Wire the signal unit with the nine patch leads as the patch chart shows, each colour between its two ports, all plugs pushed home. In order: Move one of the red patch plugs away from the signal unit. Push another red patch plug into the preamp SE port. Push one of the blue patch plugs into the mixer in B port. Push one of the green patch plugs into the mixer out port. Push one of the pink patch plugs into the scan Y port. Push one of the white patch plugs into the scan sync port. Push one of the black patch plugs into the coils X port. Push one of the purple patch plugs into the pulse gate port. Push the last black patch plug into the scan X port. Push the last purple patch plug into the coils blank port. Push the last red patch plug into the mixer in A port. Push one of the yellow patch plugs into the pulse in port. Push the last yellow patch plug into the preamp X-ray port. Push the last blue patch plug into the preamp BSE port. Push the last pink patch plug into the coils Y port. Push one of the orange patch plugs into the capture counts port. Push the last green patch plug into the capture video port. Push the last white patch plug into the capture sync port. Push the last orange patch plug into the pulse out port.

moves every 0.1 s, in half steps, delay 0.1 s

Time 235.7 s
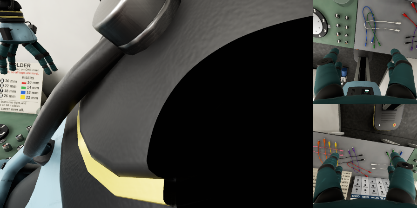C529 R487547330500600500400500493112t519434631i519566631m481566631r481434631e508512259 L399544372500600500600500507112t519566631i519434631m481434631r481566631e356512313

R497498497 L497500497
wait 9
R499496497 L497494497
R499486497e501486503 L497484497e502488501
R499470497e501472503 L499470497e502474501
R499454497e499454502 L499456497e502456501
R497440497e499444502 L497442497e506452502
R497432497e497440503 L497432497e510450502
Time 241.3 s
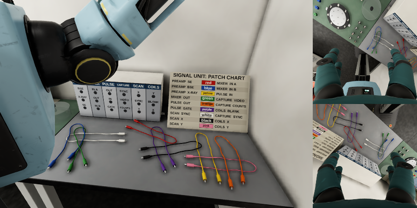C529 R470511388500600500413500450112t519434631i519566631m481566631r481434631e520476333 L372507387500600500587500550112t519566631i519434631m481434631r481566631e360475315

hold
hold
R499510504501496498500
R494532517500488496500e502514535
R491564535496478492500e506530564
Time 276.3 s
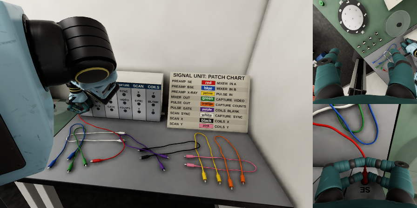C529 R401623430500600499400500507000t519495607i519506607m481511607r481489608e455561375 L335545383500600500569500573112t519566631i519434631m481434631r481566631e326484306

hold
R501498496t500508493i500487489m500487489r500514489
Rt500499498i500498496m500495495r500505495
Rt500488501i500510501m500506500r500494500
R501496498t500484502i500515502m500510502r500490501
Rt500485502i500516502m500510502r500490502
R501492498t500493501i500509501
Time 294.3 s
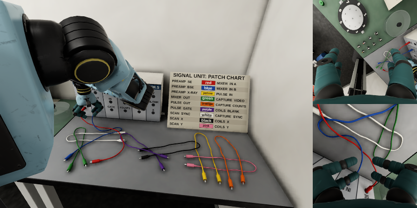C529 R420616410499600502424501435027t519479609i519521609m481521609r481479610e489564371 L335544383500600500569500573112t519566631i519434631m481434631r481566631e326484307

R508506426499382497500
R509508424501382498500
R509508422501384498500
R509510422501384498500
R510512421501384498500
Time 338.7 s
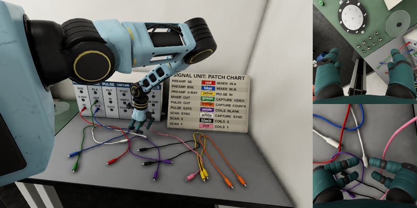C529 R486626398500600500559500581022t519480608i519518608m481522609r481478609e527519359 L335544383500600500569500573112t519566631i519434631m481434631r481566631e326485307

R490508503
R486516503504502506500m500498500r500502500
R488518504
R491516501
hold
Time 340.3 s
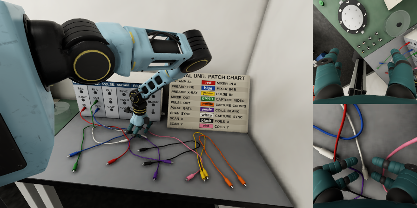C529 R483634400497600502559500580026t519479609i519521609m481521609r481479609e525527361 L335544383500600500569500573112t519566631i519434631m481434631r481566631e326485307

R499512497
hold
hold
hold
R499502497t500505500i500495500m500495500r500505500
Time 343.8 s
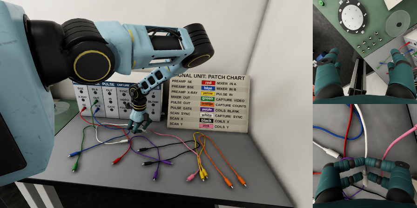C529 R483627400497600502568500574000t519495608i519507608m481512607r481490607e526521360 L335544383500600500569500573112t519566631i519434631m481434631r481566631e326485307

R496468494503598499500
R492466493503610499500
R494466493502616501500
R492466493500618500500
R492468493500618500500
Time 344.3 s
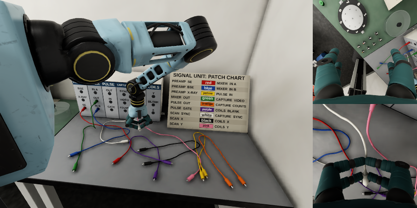C529 R482621400500600505600500507000t519495608i519507608m481512607r481490607e527517358 L335544383500600500569500573112t519566631i519434631m481434631r481566631e326485307

R491470495500618500500
R491472495502618501500
R491474495502618501500
R491474495502618501500
R491476497501618503500
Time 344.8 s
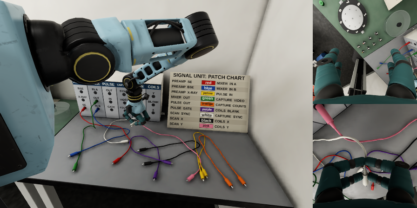C529 R480616399503600504578500437000t519495608i519507608m481512607r481490607e527515358 L335544383500600500569500573112t519566631i519434631m481434631r481566631e326485307

R492478499501620503500
R493480502501618503500
R493482502500618500500
R492484504499618502500
R493486506499618502500
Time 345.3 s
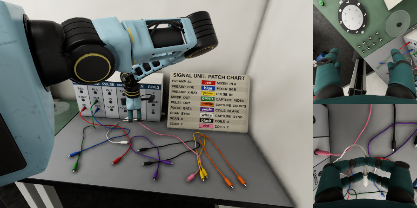C529 R479612399504600502505501400000t519495608i519506608m481512607r481490607e527515358 L335544383500600500569500573112t519566631i519434631m481434631r481566631e326485307

R495488509501618503500
R495490509502618501500
R496492511502618501500
R495492513501618503500
R497494514501618503500
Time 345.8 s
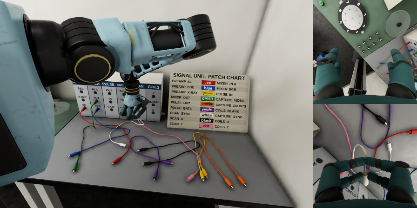C529 R478610402503600499423502436000t519495608i519506608m481512607r481490607e527517359 L335544383500600500569500573112t519566631i519434631m481434631r481566631e326485307

R498496516501616503500
R499498521501610503500
R500502534501592503500
R500506547502568501500
R501510554502542501500
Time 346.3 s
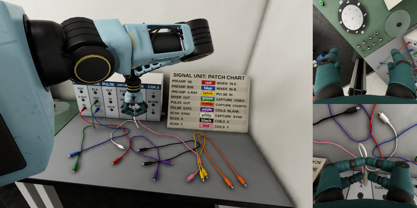C529 R478610408500600498400500503000t519495608i519506608m481512607r481490607e526520360 L335544383500600500569500573112t519566631i519434631m481434631r481566631e326485307

R502512552
R501508537
R501504522
hold
hold
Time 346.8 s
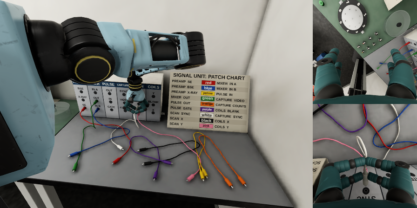C529 R478612416500600499401500512000t519495608i519506608m481512607r481490607e524526363 L335544383500600500569500573112t519566631i519434631m481434631r481566631e326485307

R501498498503500499500
hold
hold
hold
hold
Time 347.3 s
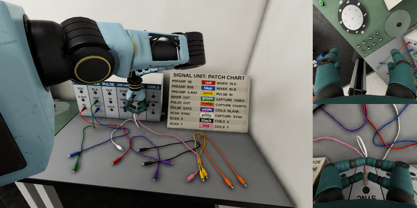C529 R478612416500600499401500512000t519495608i519506608m481512607r481490607e524526363 L335544383500600500569500573112t519566631i519434631m481434631r481566631e326485307

R500500504
R501500509
R501500513
R500500513
R500498511
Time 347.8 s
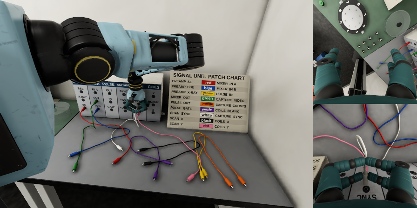C529 R478612418500600499401500512000t519495608i519506608m481512607r481490607e523527363 L335544383500600500569500573112t519566631i519434631m481434631r481566631e326485307

R499498508502498501500
R500498504
R499498502
R500498500
R500498500
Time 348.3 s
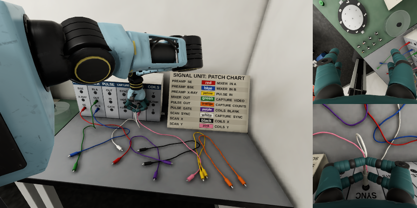C529 R478612420500600500401500512000t519495608i519506608m481512607r481490607e523528364 L335544383500600500569500573112t519566631i519434631m481434631r481566631e326485307

R500498500
R500498500
hold
R500498500
hold
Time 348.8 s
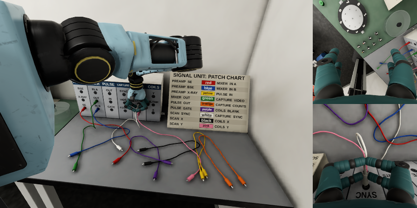C529 R478612420500600500401500512000t519495608i519506608m481512607r481490607e523528364 L335544383500600500569500573112t519566631i519434631m481434631r481566631e326485307

R499498502
hold
R499498502
R501498503
R500498504
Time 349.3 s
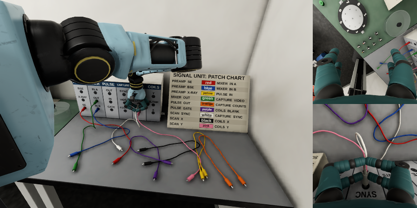C529 R478612421500600500401500511000t519495608i519506608m481512607r481490607e522529364 L335544383500600500569500573112t519566631i519434631m481434631r481566631e326485307

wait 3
R501498503
R500498504
R502498507
R502496511
R501498513
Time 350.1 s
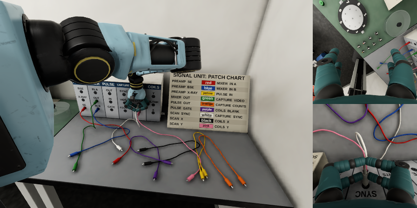C529 R478612421500600500401500511000t519495608i519506608m481512607r481490607e522529364 L335544383500600500569500573112t519566631i519434631m481434631r481566631e326485307

R502498518
R502498518
R502498518
R501500513
hold
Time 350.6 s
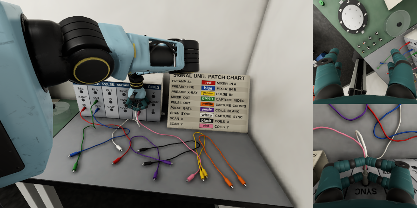C529 R479612423500600500401500511000t519495608i519506608m481512607r481490607e521531365 L335544383500600500569500573112t519566631i519434631m481434631r481566631e326485307

R502498505
R502500501
R501500496
R500500494
hold
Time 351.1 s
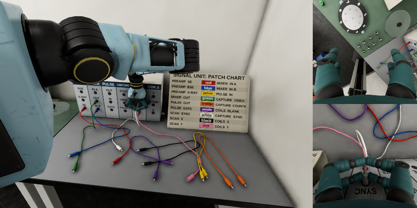C529 R479612423500600501401500512000t519495608i519506608m481512607r481490607e521530365 L335544383500600500569500573112t519566631i519434631m481434631r481566631e326485307

hold
hold
hold
Rt500504495i500491491m500491493r500510492
R501498498t500493499i500504498m500501499r500499498
Rt500486501i500513501m500508502r500490501
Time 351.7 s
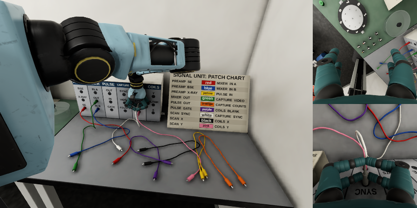C529 R479612423500600500401500511000t519495607i519507607m481512607r481489607e522530365 L335544383500600500568500573112t519566631i519434631m481434631r481566631e326485307

Rt500486502i500515502m500509503r500489502
R499494497t500489502i500512502m500509503r500490502
R500486496t500495501i500505501m500504501r500496501
R498474493m500501500
R499464487
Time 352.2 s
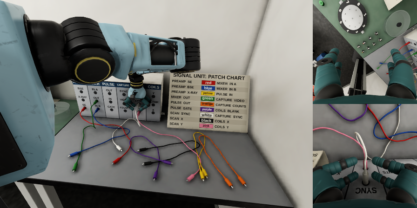C529 R479610422500600500401500511026t519478609i519521609m481522609r481478609e522529364 L335544383500600500569500573112t519566631i519434631m481434631r481566631e326485307

R499460478501496498500
R502466454499476497500
R505476429499450497500
R509492414499422497500
R514506409498402499500e521442467
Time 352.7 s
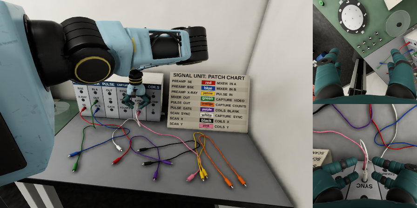C529 R479605415501600501400501495026t519478609i519521609m481521609r481478609e525522362 L335544383500600500569500573112t519566631i519434631m481434631r481566631e326485307

R519518409498392499500
R525526409496390499500t500501500
R530534407496392499500
R535540406496394499500
R538546408496394499500
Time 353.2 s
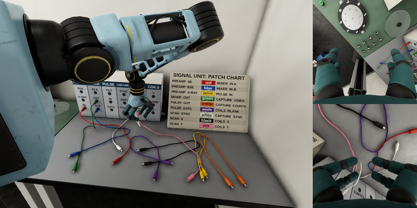C529 R485610395502600501436502423025t519479609i519521609m481521609r481479609e528508354 L335544383500600500569500573112t519566631i519434631m481434631r481566631e326485307

R542552411496394499500
R542558420496394499500
R542562428496396499500
R535560445496406499500
R526554458499420497500
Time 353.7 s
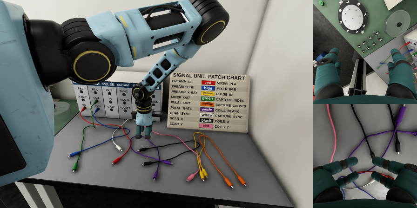C529 R493622379503600500505500400025t519479609i519521609m481521609r481479609e528505353 L335544383500600500569500573112t519566631i519434631m481434631r481566631e326485307

R515542476499446497500
R507528486501468498500
R503514492
R500506496500496500500
hold
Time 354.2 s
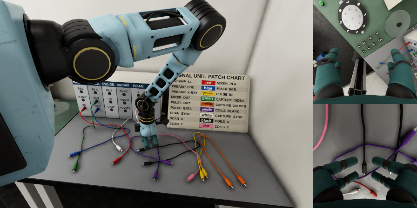C529 R495629376503600500529499404025t519479609i519521609m481521609r481478609e528508355 L335544383500600500569500573112t519566631i519434631m481434631r481566631e326485307

hold
hold
R500506500
R500514500503500499500
R502524501
R501530498
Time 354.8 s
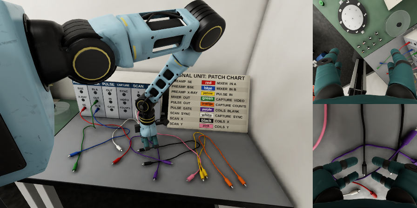C529 R495630377503600500529499404025t519479609i519521609m481521609r481479609e528510355 L335544383500600500569500573112t519566631i519434631m481434631r481566631e326485307

R501532498
R499528497
R501520498
R501512498
R501506498
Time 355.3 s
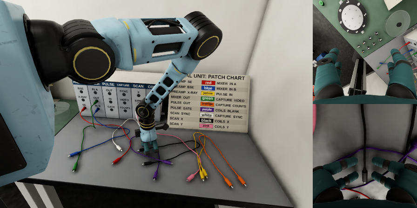C529 R495636377504600501529500404025t519479609i519521609m481521609r481479609e528515357 L335544383500600500569500573112t519566631i519434631m481434631r481566631e326485307

hold
hold
R499502497t500505500i500495500m500495500r500505500
R499504497
Rt500505500i500495500m500495500r500505500
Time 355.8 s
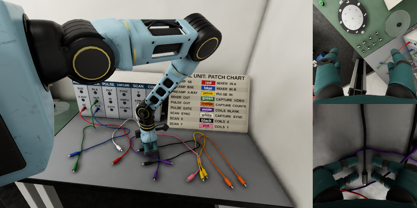C529 R495637377504600501529500404021t519482609i519519609m481519609r481481609e528516357 L335544383500600500569500573112t519566631i519434631m481434631r481566631e326485307

R499506497t500505500i500495500m500496501r500504501
Rt500505500i500495500m500496501r500504501
R501508498t500505500i500495500m500496501r500504501
Rt500505500i500495500m500496501r500504501
R501508498t500505500i500495500m500502501r500498501
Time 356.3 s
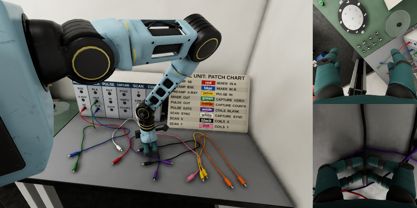C529 R495637377503600501529500404005t519490609i519511609m481513608r481487608e528516357 L335544383500600500569500573112t519566631i519434631m481434631r481566631e326485307

Rt500505500i500495500
Rt500505500i500495500
R501508498t500502499i500497498m500498500r500502500
Rt500506495i500490493m500490495r500510495
Rt500510491i500484486m500484489r500516489
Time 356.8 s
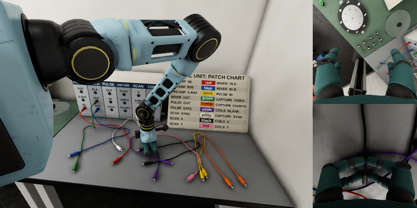C529 R495637377504600501529500404000t519493609i519509609m481513607r481487607e528516357 L335545383500600500569500573112t519566631i519434631m481434631r481566631e326485307

R501506496t500511490i500483485m500484488r500516488
R501498498t500510492
R501490498i500485487
R501478498
R499464497
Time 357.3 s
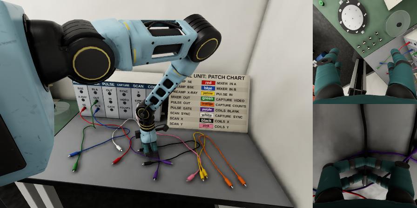C529 R495636377504600501529500404000t519495607i519506607m481511607r481489607e528516357 L335545383500600500569500573112t519566631i519434631m481434631r481566631e326485307

R500458496
R500458496
R499468497
R499478497
hold
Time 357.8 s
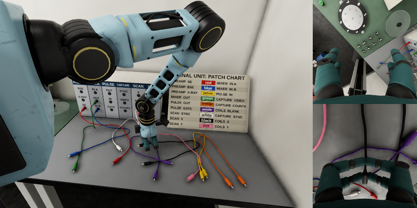C529 R495629377504600501529500404000t519495607i519506607m481511607r481489607e528510355 L335544383500600500569500573112t519566631i519434631m481434631r481566631e326485307

R501494498
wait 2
R499498497
hold
R499492497500504500500
R499484497500512500500
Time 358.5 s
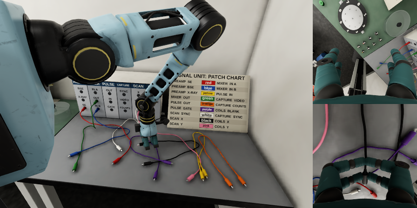C529 R495628377504600501529500404000t519495607i519506607m481511607r481489607e528508355 L335544383500600500569500573112t519566631i519434631m481434631r481566631e326485307

R499466497502532501500
R498446499502558501500
R499434502502584501500
R500434506502602501500
R499444515501612503500
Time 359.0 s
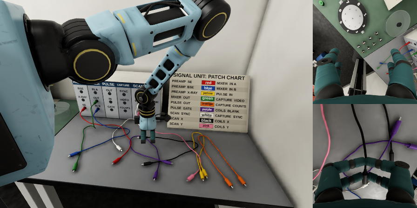C529 R495618377504600501487501401000t519495607i519506607m481511607r481489607e528500351 L335544383500600500569500573112t519566631i519434631m481434631r481566631e326485307

R500456523501616503500
R500472534501616503500
R501486543499616502500
R501498554501616503500
R502508563501616503500
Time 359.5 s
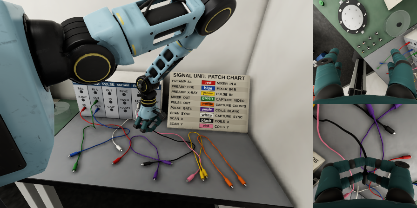C529 R496613385502600498418501442000t519495607i519506607m481511607r481489607e529500349 L335544383500600500569500573112t519566631i519434631m481434631r481566631e326485307

R503518573501610503500
R505528585501602503500
R506536594502578501500
R506542600504548500500
R506540592
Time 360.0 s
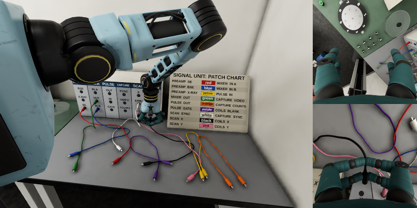C529 R497619403499600498400500504000t519495607i519506607m481511607r481489607e528513356 L335544383500600500569500573112t519566631i519434631m481434631r481566631e326485307

R506532575
R504520553
R503510531
R501504515
hold
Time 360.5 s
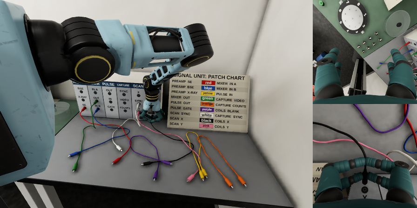C529 R497624414500600499400500507000t519495607i519506607m481511607r481489607e526522360 L335544383500600500569500573112t519566631i519434631m481434631r481566631e326484307

hold
hold
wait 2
R501498503
R502498507
R500498511
